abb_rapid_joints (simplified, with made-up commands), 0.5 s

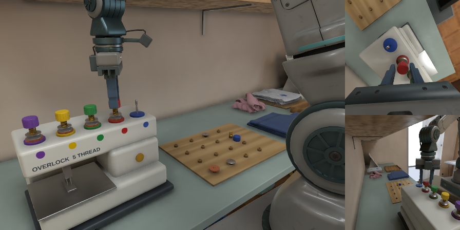R joints -13 18 6 105 -2 57 -45, 506 144 257, 0 1 -100, -90 43 0, 36. Torso joints 537. Base. Camera -44 329 418, 79 -51 -34, -55 -83 -2
MoveAbsJ [-13.2,18.0,5.5,104.8,-1.7,57.2,-45.4], v10, fine, tool0;
g_MoveTo 36.5;
Set_torso [537.2];
Set_base [0.0,0.0,0.0];

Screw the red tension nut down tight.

MoveAbsJ [-6.5,18.5,13.6,104.6,-4.7,57.6,-103.5], v80, fine, tool0;
